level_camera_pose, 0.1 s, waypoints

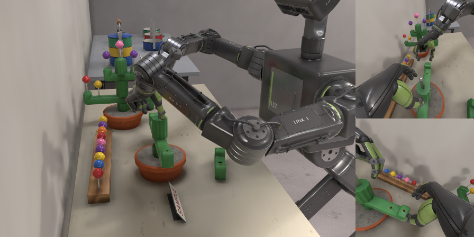R -101 474 1207, 5 93 -37, -98 -1 -18, 48, tips 15 15 125, 24 78 126, 7 78 125, -10 40 66, -22 39 59. L -70 428 1042, 30 91 28, 68 1 -74, 59, tips 15 -9 125, 24 -84 126, 6 -83 125, -10 -42 61, -21 -41 55. Base. Camera 640, 0 40 92, 100 0 0
R475618552505593463402499482048t500500500i500500500m500500500r500500500l500500500 L482607511530591528568501426059t500500500i500500500m500500500r500500500l500500500 B500500500

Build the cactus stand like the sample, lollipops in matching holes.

R475618552506593463402499482049t500499500l501500498 L482605510530591528568501426059t500501500i500499500m500499500r499499501l500500502 B499500500
